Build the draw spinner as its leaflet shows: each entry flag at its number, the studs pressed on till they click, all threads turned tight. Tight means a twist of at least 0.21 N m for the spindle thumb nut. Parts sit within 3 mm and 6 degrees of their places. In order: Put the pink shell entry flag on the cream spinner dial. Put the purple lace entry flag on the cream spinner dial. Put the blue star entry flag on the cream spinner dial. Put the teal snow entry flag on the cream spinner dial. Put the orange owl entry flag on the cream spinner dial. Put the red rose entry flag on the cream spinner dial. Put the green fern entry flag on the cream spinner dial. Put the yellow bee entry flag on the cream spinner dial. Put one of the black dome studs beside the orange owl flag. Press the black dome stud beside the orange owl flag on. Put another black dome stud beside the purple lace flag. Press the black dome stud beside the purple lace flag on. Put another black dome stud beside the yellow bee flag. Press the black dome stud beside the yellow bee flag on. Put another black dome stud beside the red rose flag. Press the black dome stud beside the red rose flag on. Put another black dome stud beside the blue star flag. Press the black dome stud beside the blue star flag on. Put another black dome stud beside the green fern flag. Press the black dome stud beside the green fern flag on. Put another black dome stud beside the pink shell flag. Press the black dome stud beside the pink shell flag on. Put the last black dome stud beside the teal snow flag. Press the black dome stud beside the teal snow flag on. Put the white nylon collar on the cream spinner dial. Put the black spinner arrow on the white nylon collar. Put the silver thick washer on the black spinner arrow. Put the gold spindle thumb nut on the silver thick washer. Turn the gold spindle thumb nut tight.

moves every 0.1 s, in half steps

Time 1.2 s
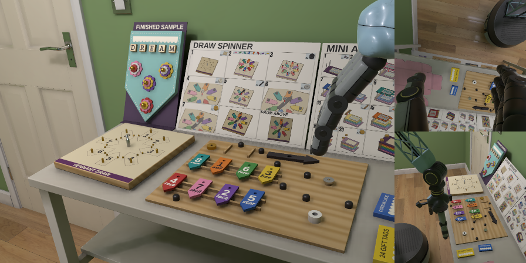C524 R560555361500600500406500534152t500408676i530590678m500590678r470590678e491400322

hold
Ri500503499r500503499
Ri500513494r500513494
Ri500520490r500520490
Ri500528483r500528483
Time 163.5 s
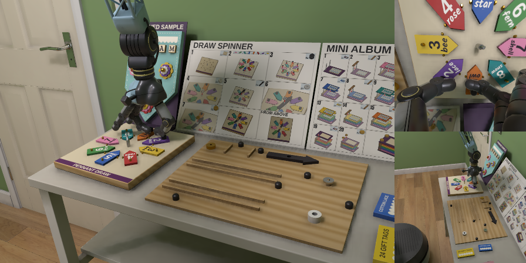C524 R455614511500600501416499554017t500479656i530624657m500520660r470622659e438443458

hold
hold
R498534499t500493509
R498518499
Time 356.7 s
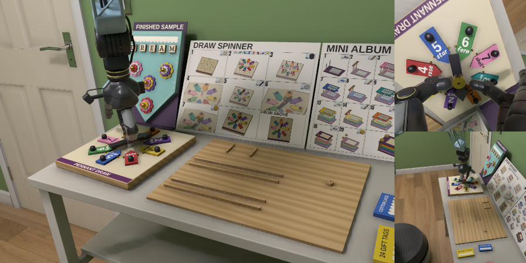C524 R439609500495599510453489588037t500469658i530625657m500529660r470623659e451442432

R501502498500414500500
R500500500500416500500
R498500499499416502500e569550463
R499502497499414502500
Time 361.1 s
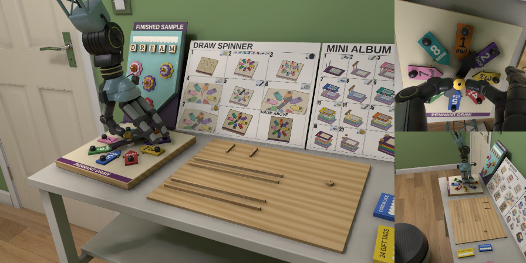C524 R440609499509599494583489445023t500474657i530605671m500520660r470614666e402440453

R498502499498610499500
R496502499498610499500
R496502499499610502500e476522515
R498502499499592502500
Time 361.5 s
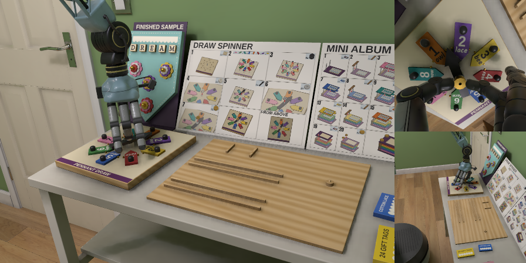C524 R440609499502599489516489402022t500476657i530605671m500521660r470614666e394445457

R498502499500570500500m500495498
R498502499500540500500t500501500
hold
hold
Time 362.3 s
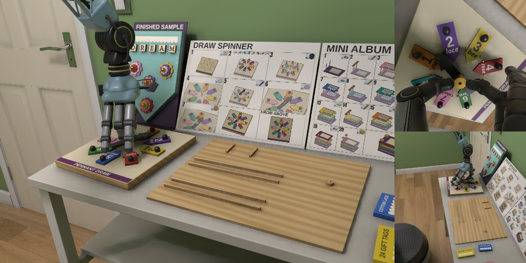C524 R440609499499599489497489401022t500476658i530605671m500521660r470614666e392446458

R500502500501448498500
R502502501501420498500t500498500m500501500
R502500501500400500500t500498500m500501500
R502500501500390500500t500495500m500504500e535478482
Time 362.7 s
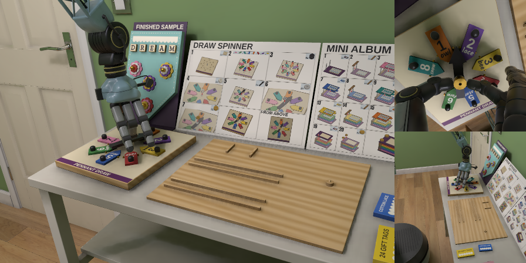C524 R440609499506599491556489418027t500474658i530605671m500523660r470614666e395444457

R500500500501388498500t500494500i500509494m500507499r500505496
R500498500501388498500t500496500i500514490m500505500r500507494
R500498500500388500500i500515489r500507494
R502500501500390500500i500511492r500506495
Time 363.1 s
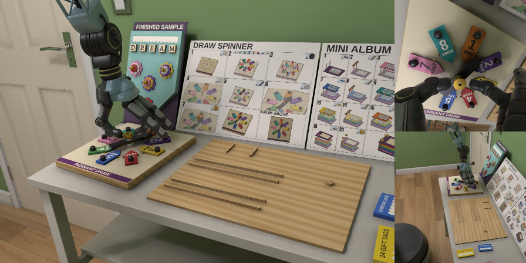C524 R440609500511599499599489489036t500469657i530619661m500529660r470621660e404439452

R502500501500390500500i500507495r500504496e565484473
R500498500500388500500
R500500500500388500500i500501499r500501499
R500500500500390500500r500503497
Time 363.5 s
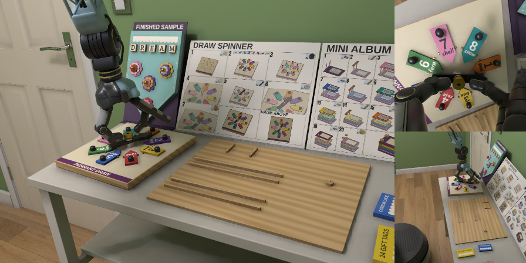C524 R440609500509599507574488567037t500469658i530623659m500529660r470621661e418436446

R500500500500390500500i500502498r500503497
R500500500500394500500r500505496e600508457
R500500500499398502500i500503497
R501500498499402502500r500505496
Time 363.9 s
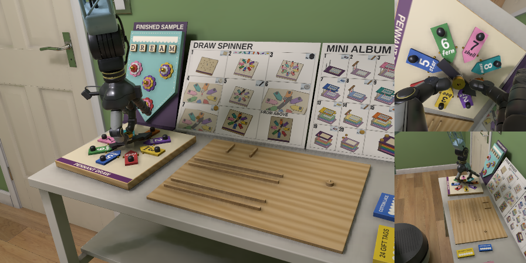C524 R439609500502599511513489599037t500469658i530622659m500529660r470622660e438438438

R503500499499406502500r500504497
R501500498500410500500r500502498
R501502498500412500500
R500502500499414502500
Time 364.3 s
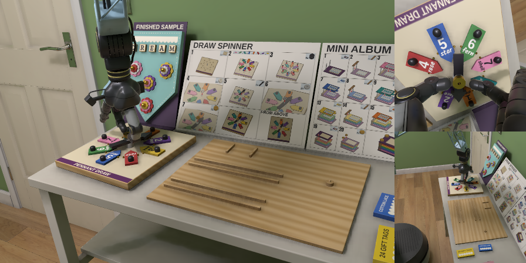C524 R439609500494599509440489579037t500469658i530622659m500529660r470623658e456444429

R500502500499414502500r500502498
R501500498500414500500
R499500497500416500500
R498500499500416500500e550550476
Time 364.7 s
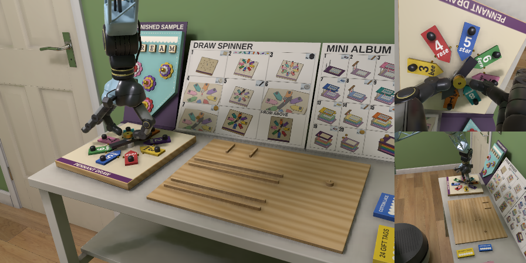C524 R439609500490599503404489527037t500469658i530622659m500529660r470623659e469454423

R501502498499414502500i500502498r500502498
R503502499500414500500
R500500500500414500500t500502500i500501499m500497499r500500499
R498500499500414500500i500503497m500498500r500502498
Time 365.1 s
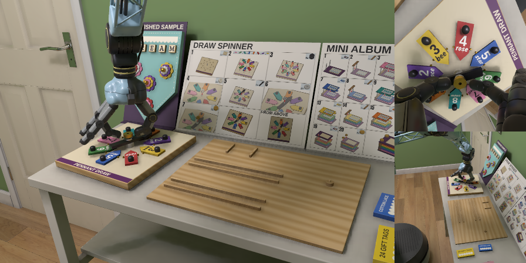C524 R439609499489599497405489471036t500469658i530621660m500528660r470622660e477463420

R500502500500414500500t500501500e513534500
R500500500499412497500t500502500i500501499m500497499r500502498
R498500499499416497500i500504496m500497500r500504496e505524504
R500500500500428500500t500504500i500504496m500495500
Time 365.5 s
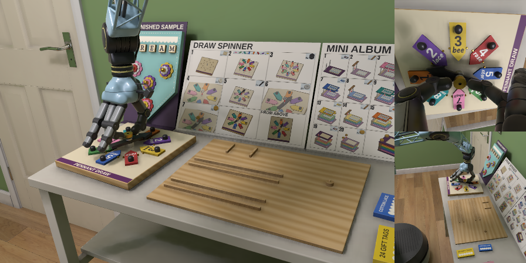C524 R439609499494599490448489415030t500471658i530620661m500525659r470619662e479470420

R501500498500452500500t500504500
R500500500500478500500t500504500m500496500
R497500501500508500500t500504500m500501500
R500502500500540500500t500500499i500504496m500498499
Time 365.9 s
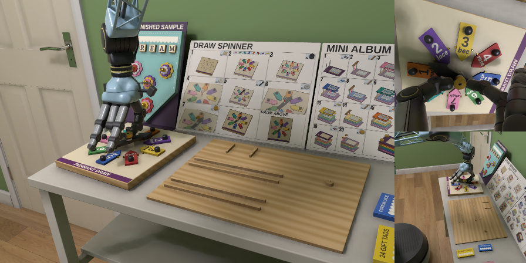C524 R440609499495599490455489411025t500475658i530620661m500523660r470620662e479471420

R500500500500564500500t500500499i500501499m500496498r500501499e499488497
R498500499500580500500i500498501r500498501
R500500500500588500500t500501499i500497502m500496499r500497502
R499500502500588500500i500498501r500498501e490472497
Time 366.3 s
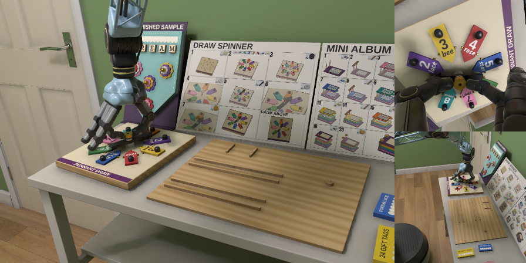C524 R439609499490599495413489453024t500474657i530612667m500521659r470613667e478467420

R499498502502586501500i500501499r500501499
R500500500502584501500t500502500i500503498m500496499r500503498
R499500502499584502500
R499500502499584502500e476466509
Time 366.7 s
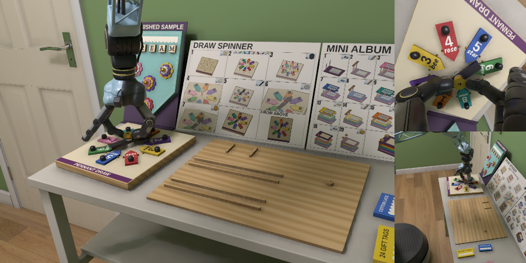C524 R439610500489599502402489514023t500475657i530613667m500521659r470613667e474459421

R501500503500584500500i500501499r500501499
R502498501500582500500
R500500500500582500500
R500500500500584500500i500498501r500498501
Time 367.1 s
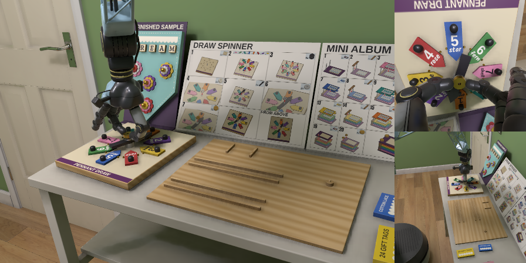C524 R439610500492599508429489569023t500475658i530613667m500521660r470613667e465450425

R500500500500586500500i500497502r500497502
R499500502500586500500i500497502r500497502e432462535
R501498503500588500500i500497502r500497502
R500500500500590500500
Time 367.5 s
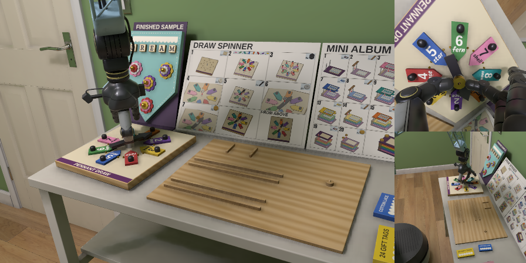C524 R440609500498599511487489598023t500474658i530609669m500520660r470609669e450441433

R500500500500594500500
R499500502500598500500
R499500502500604500500
R499500502500608500500
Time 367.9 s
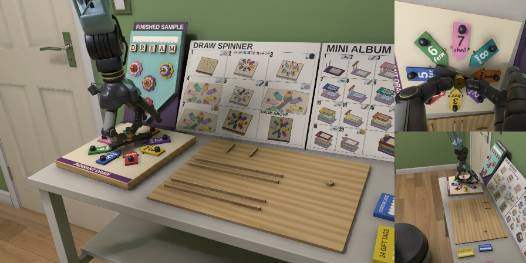C524 R440610500505599510550489586023t500474658i530609669m500520659r470609669e430437442

R499500502500610500500
R499500502498612499500
R499500502498612499500i500498501r500498501e424510534
R497500501498612499500
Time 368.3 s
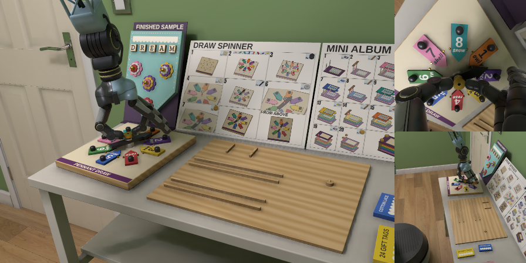C524 R440609500511599503597489520022t500474658i530608670m500520659r470608670e413437449

R501502498500612500500
R499502497500612500500i500498501r500498501
R498502499497612501500t500504498m500497499e453522523
R498502499497612501500
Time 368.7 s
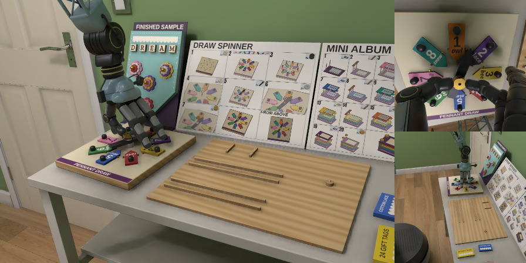C524 R440609499509599494580489440022t500475658i530606671m500520659r470606671e401441454

R498502499500612500500t500503499
R496502499500610500500
R496502499499596502500e482518511
R498502499499574502500
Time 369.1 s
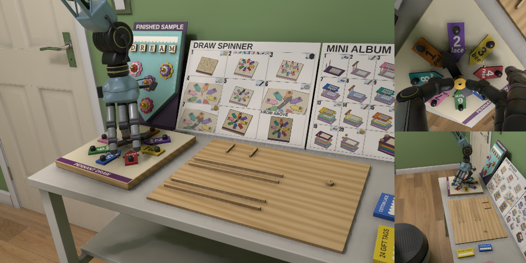C524 R440609499500599489505489401022t500476657i530605671m500521660r470605671e394445457

R498502499500544500500
R498502499500518500500
hold
hold
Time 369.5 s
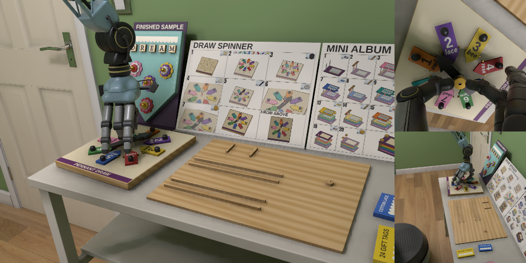C524 R440609499499599489491489401022t500476657i530605671m500521660r470605671e393446458

R497500501500494500500t500501499m500497499
R497498501500490500500t500501500m500499500
R500500500500472500500t500499500m500501500
R500502500498448499500
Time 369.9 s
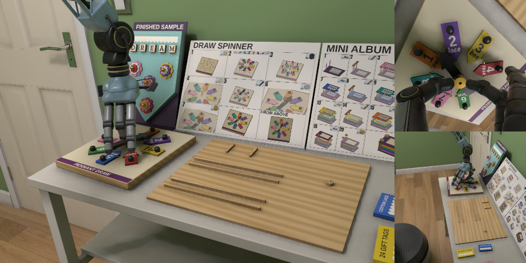C524 R440609499500599489500489401023t500476657i530605671m500522660r470605671e394446457

R500502500498420499500t500498500m500501500
R502502501501398498500t500498500m500501500
R503500499501388498500t500495500m500503500e535476482
R503500499500388500500t500494500i500508495m500506499r500508495
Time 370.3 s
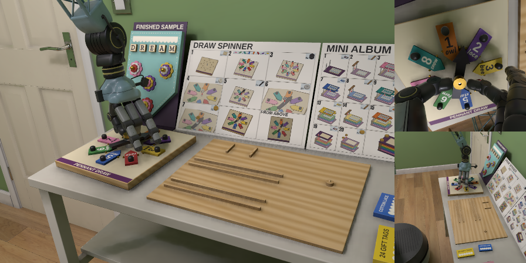C524 R440609499509599492573488432029t500472657i530605671m500524660r470605671e399442455

R501500503500388500500i500513491m500506500r500513491
R500500500500388500500i500515489m500503500r500515489
R498500499500390500500t500499501i500511491r500511491
R500498500500390500500i500507494r500507494
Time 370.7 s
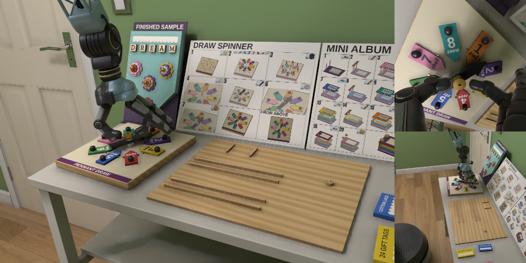C524 R440610500511599501599489509037t500469658i530621660m500529660r470621660e408438451

R502498501500390500500i500504497r500504497
R500500500500390500500
R500500500500388500500i500501499r500501499
R500500500500390500500e598502458
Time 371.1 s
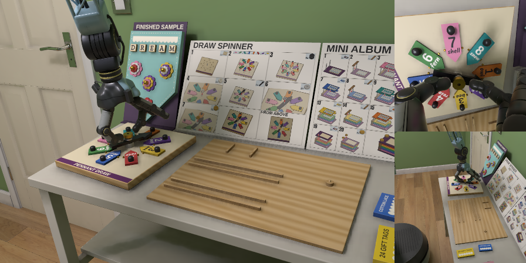C524 R440610500508599508566489574037t500469658i530624657m500529660r470624657e423436445

R501500498500394500500
R503500499499398502500
R500500500499402502500
R502500501499408502500
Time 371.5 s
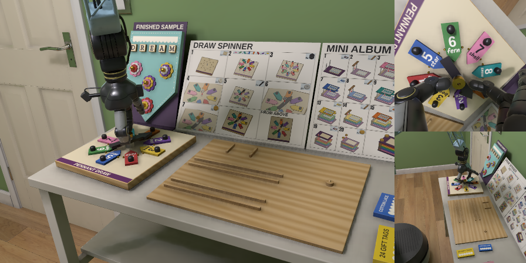C524 R439609500499599511486489598037t500469658i530624657m500529660r470624657e444439436

R501500498499412502500
R501502498499414502500
R501502498500416500500
R501502498500416500500
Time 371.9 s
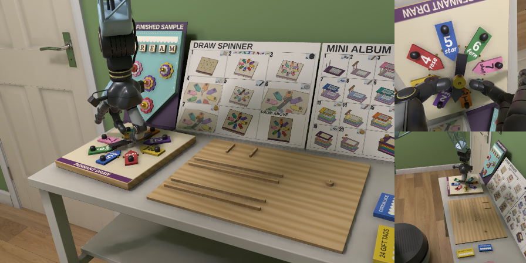C524 R439609500493599508429489570037t500469658i530624657m500529660r470624657e461447427

R498500499499416502500
R500500500499418502500e558550470
R500500500500418500500
R499502497500418500500
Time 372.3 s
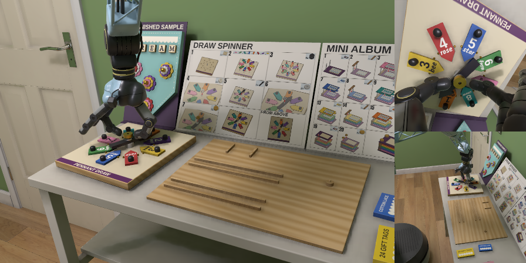C524 R439609500489599502402489514037t500469658i530624657m500529660r470624657e473457421

R499502497500418500500t500503500m500498501e530542486
R500500500500416500500t500502499i500499501m500498499r500499501
R501500498500414500500t500501500i500501500m500499500r500501500
R500500500500414500500e515536500
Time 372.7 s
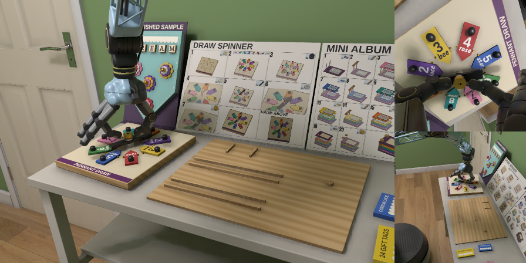C524 R439609499490599495413489453034t500470658i530625657m500527660r470625657e478465419

R500502500498412499500t500501499i500497502m500497499r500497502
R500502500498414499500t500501500i500499500m500498500r500499500
R500500500501424498500t500504500m500496500e503518505
R499500497500442500500m500496501
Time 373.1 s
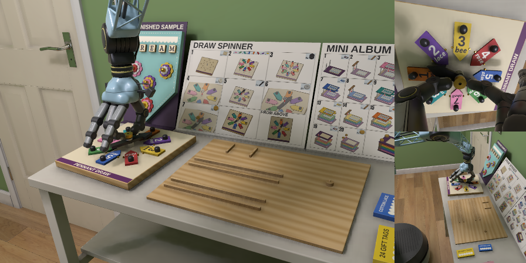C524 R439610499495599490455489411029t500472658i530624657m500524660r470624657e479471420

R501500498500470500500t500504500m500496500
R499500502500500500500t500499500i500501500m500495500r500501500
R499500502500532500500t500499500m500499500
R500500500500556500500t500501499i500499502m500497499r500499502e499490496
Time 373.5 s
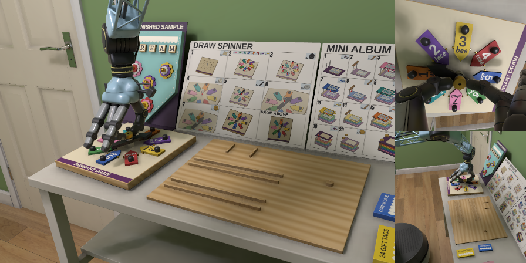C524 R439610499494599490448488415026t500473658i530625656m500522660r470625656e479471420

R500500500500576500500i500493506m500497498r500493506
R500500500500586500500t500503499i500493506m500495498r500493506e496476494
R499498502500588500500i500493506r500493506
R499500502500588500500i500497502r500497502e490470499
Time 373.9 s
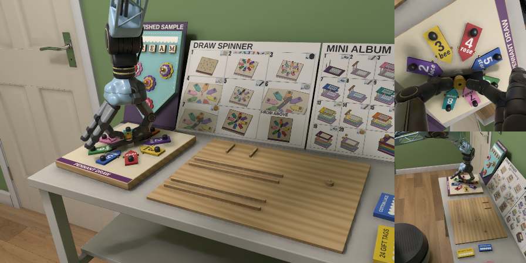C524 R439610499490599496408489463023t500475657i530615665m500521660r470615665e478466420

R499500502502586501500
R501500503502584501500
R501500503500582500500i500496503r500496503
R500500500499582502500i500495504r500494504e471462512
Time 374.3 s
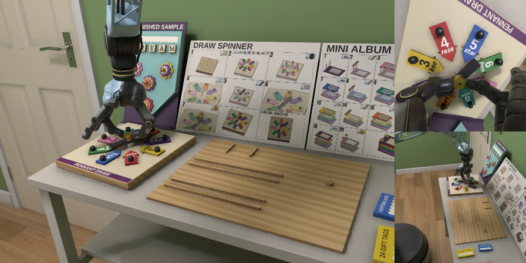C524 R439610500489599503404489524023t500475657i530613667m500521660r470613667e473458421

R500500500499584502500i500495503r500495503
R502500501500584500500i500499500r500498501
R499500502500582500500i500502499r500498501e447456527
R499498502500582500500i500498501r500497502
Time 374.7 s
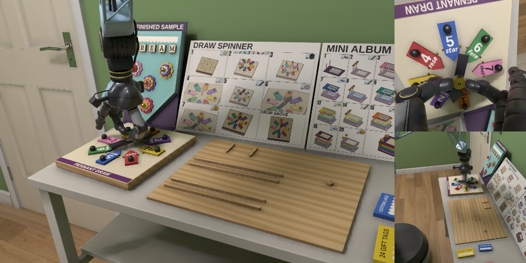C524 R439610500493599509437489577023t500474657i530611668m500520660r470608669e463449426

R502498501500582500500
R500500500500586500500i500499501
R500500500500588500500i500498501
R500500500500590500500i500499500r500499500
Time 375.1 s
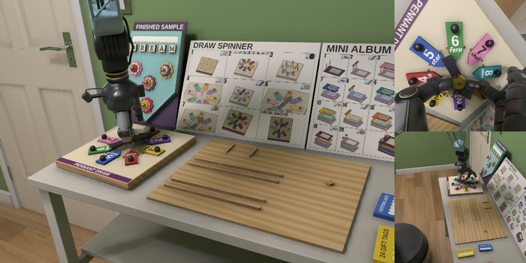C524 R440610500498599511488489599023t500474657i530609670m500520660r470606671e447441434

R500500500500594500500i500502499
R499498502500598500500i500499500e411482541
R499500502500604500500i500499500
R500500500498610499500i500503497
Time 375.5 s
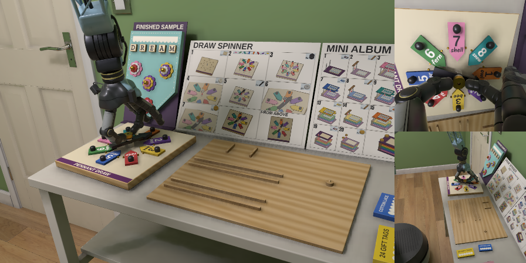C524 R440610500507599509566489574023t500474658i530604673m500520659r470605671e429437442

R499500502498612499500m500498499
R499500502500612500500e422506534
R500500500500612500500
R498500499498612499500
